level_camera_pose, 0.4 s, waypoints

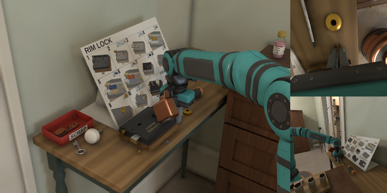R 116 712 1083, 3 100 4, 83 0 -56, 8. Base. Camera 725, 0 50 87, 100 -1 0
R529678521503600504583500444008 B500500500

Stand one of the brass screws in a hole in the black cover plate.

R529671520498600498577501436000
